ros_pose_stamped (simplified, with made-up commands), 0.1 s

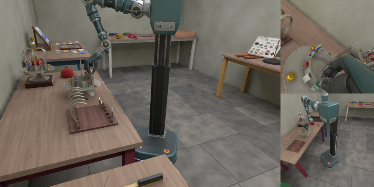R 194 -474 896, 4 -5 -100, 55 -83 7, 0, tips 15 40 123, 24 54 125, 6 53 124, -10 43 57, -22 42 51. Base. Camera 1393 114 1308, -90 -17 -40, -20 98 3
pose: {position: {x: 0.1939, y: -0.4737, z: 0.8961}, orientation: {x: 0.957, y: 0.290, z: 0.014, w: 0.031}}
gripper: {position: 0.0000}
thumb: {thumb_x: 0.0153, thumb_y: 0.0399, thumb_z: 0.1235}
index: {index_x: 0.0237, index_y: 0.0536, index_z: 0.1248}
middle: {middle_x: 0.0055, middle_y: 0.0532, middle_z: 0.1242}
ring: {ring_x: -0.0098, ring_y: 0.0427, ring_z: 0.0568}
little: {little_x: -0.0221, little_y: 0.0416, little_z: 0.0515}
base: {forward: 0.0000, left: 0.0000, turn_left: 0.000}

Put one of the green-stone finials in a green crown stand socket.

pose: {position: {x: 0.1933, y: -0.4727, z: 0.8888}, orientation: {x: 0.957, y: 0.290, z: 0.013, w: 0.030}}
thumb: {thumb_x: 0.0216, thumb_y: 0.0781, thumb_z: 0.1007}
index: {index_x: 0.0187, index_y: 0.0336, index_z: 0.1138}
middle: {middle_x: 0.0044, middle_y: 0.0337, middle_z: 0.1124}
ring: {ring_x: -0.0109, ring_y: 0.0428, ring_z: 0.0562}
little: {little_x: -0.0218, little_y: 0.0416, little_z: 0.0518}
